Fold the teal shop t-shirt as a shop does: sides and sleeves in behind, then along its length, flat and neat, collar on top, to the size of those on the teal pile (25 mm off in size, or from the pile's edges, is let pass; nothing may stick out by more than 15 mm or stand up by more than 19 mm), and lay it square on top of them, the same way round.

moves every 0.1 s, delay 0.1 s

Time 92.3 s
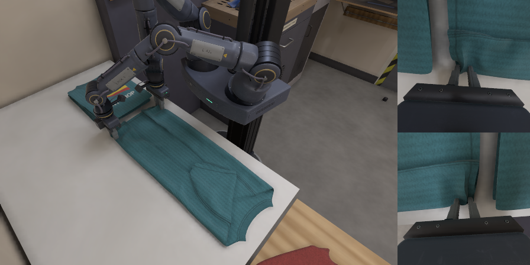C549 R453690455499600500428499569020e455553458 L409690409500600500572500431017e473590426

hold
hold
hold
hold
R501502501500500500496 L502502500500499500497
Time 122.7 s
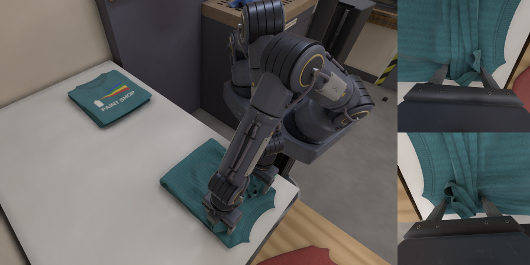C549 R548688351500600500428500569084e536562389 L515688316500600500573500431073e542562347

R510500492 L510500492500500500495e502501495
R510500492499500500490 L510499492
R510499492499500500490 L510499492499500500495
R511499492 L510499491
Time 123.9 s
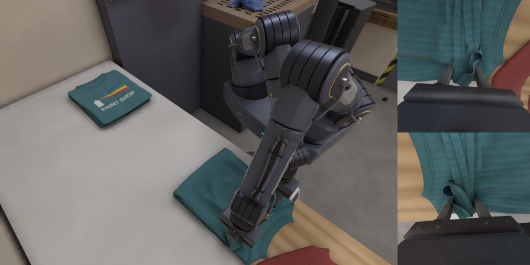C549 R560688340499600500428499569048e545567385 L527688305500600500572500431049e549561337

R506487496 L506487495499500500500
R503483498e493493504 L502483499
R499480502e491489507 L499480503
R493477507e491484511 L494477507
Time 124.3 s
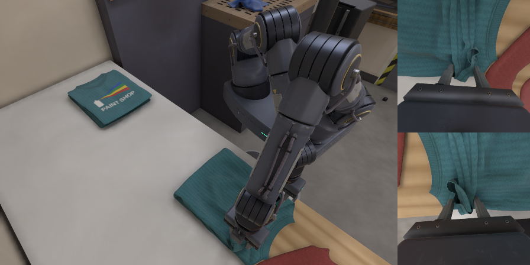C549 R562682338499600500428500569048e545565386 L529682303500600500572500431049e552557338

R490474511e490480514 L491474510
R487475513e488480516 L487475513
R486479514e488482515 L486478515
R485483516e488485515 L484483516
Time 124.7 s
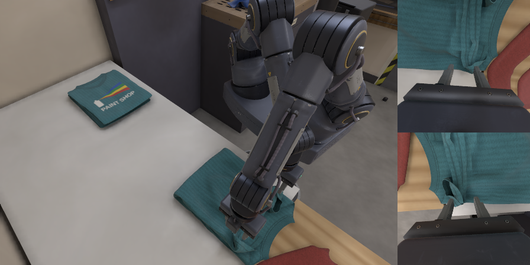C549 R558672342499600499428500569048e541557392 L525672307500600500572500431049e554551344

R483486517e487486515 L483486517
R479489520e486486515 L480489520
R478491522e485487515 L478490522
R476494524e484488516 L475493524
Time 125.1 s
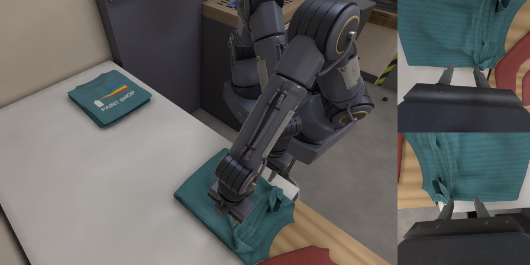C549 R550666350499600499427500569048e535550399 L517666315500600500573500431049e553548351

R475496524e484490516 L476496524
R484497516e489494510 L484497517
Re496498503
hold
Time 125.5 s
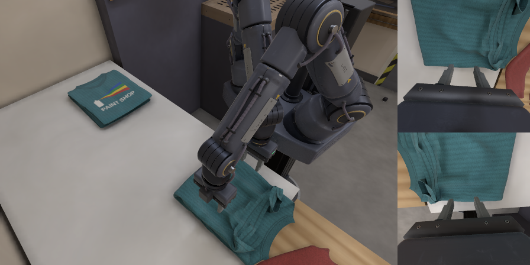C549 R542665357500600499428500569048e529546406 L509665323500600499572499431049e549549358

hold
R500500501
hold
hold
R500499501
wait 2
R500500501
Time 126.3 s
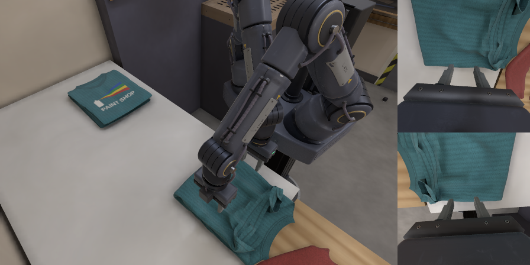C549 R542665357499600500428500569048e529546406 L509665323500600500572500431049e549549358

hold
R503501499500500499491 L502501498500500500491
R509504496 L506505493
R513508493499500499480 L509508488499500499480
R516510492499500499500 L512509485498500499500
R517511492498500498475 L512511483498500499475
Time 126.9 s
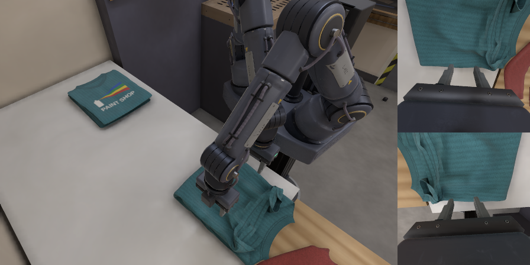C549 R544667355501600499428501569042e530547403 L511667320501600499572499431042e549550356

R518512491 L513512484499500498500
R517513491499500498493 L512513485499500498493
R514514492499500498500 L511514487
R511514494 L508514490499500500500
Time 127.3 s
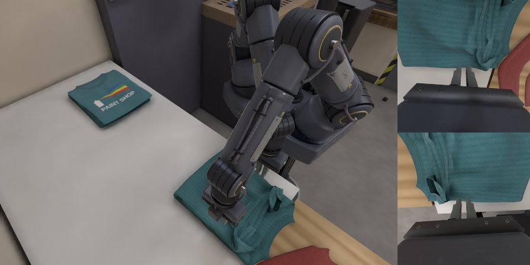C549 R552672351503600498428504569009e534552398 L516672312503600498572496431010e548553351

R509515496 L507515493
R506514496499500500500 L506514495
R504514498 L504513497
R503513499 L503513498
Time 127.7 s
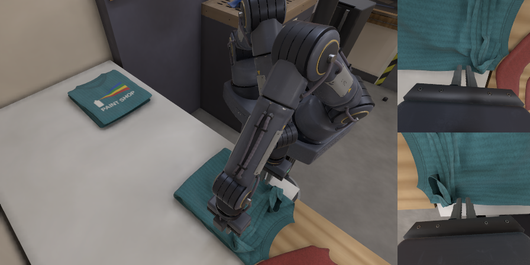C549 R555679348504600497428505569009e537556393 L519679308503600497572496431010e546557347

R502512499 L502512499
R502511499 L502511500
R502509500 L501509501
R501506501 L500506501499500500497
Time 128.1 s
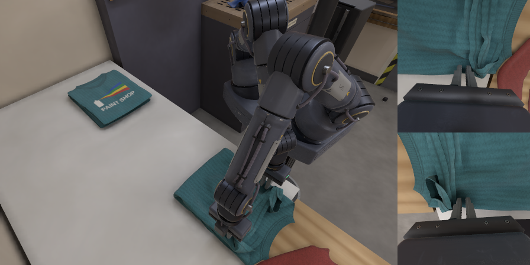C549 R556684347504600497428505569009e538560390 L520684307503600497572495431010e545560344

R500502501500500500497 L500502501
R500500501
hold
R500500502500500500509 L500499501500500500506
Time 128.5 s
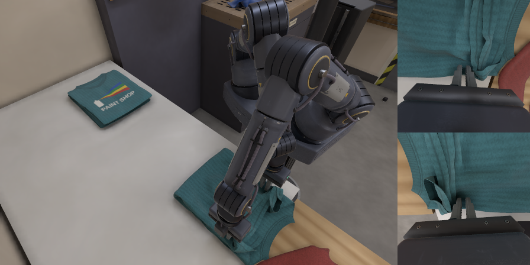C549 R556686347504600497428505569009e538562389 L520686307503600496572495431003e544561344

hold
R500499501
hold
hold
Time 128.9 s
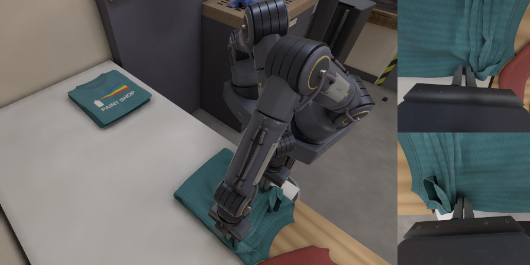C549 R556686348504600497428505569008e538562389 L520686307503600496572495431008e544562344

hold
hold
hold
R501499501
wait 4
R500501501 L501501501
R500502501 L501502501
R500503501 L500502501
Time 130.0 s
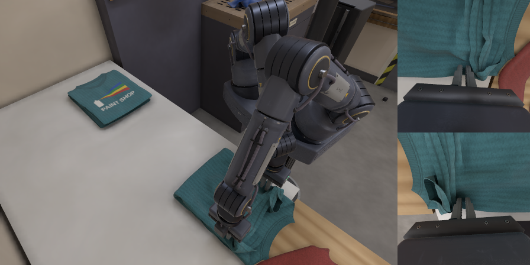C549 R557686347504600497428505569008e538562389 L520687307503600496572495431008e544562344

R501503501 L500502501
R501502501 L500502501
R500502501 L501502501
R500502501
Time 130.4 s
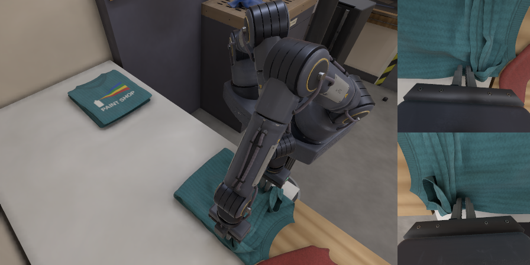C549 R557688347504600497428505569008e539563388 L520688307503600496572495431008e543562343

R500503501 L501501501
R501502501 L500501501
R501502501 L500501501
hold
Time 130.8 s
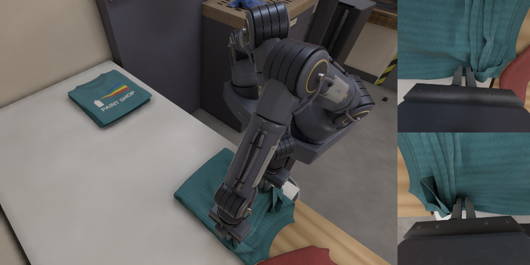C549 R557689347504600497428505569008e539563388 L520688307503600496572495431008e543563343

L501501501
R500501501
L500501501
L500501501
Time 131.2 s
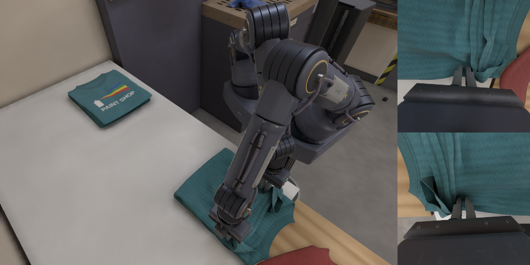C549 R557689347504600497428505569008e539563388 L520689307503600496572495431008e543563343

hold
R501502501
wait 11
R501501501500500500507 L501501500500500500508
R502501500 L502501499
R504501498499500500515 L504501498500500500516
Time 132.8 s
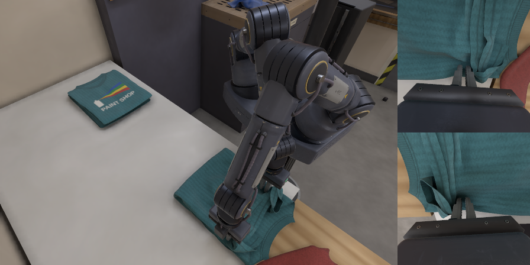C549 R557689347504600497428505569008e539564387 L520689307503600496572495431010e543563343

R505501498 L504501498
R504501498500500500516 L504501498500500500508
R503501499 L504501498
R503501499500500500508 L504501498500500499508
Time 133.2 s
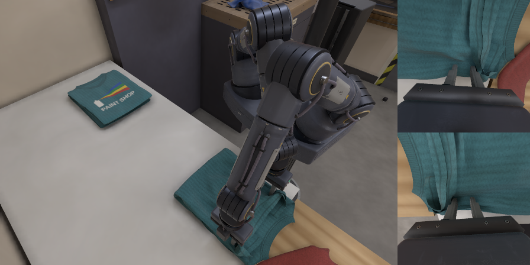C549 R558689346504600497428505569030e540564387 L522689306503600497573496431031e544563341

R504501498 L505501497
R503501498500500499508 L504502498500500500508
R504501498 L504501498
R503502499500500500508 L504501498500500500508
